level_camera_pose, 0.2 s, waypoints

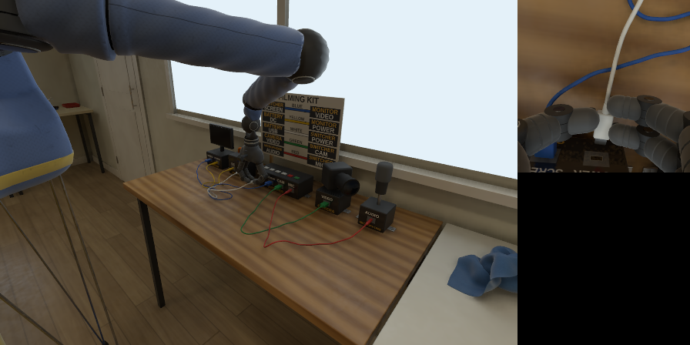R -32 505 1112, 0 100 6, -77 -3 64, 7, tips 0 -16 159, 15 12 159, -15 16 161. Base. Camera 540, 0 38 92, 100 1 0
R492626528500600506423497564007t500500500i500500500m500500500 B500500500

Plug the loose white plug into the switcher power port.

R492626528501600506424497564000t500512493i500492496m500487494
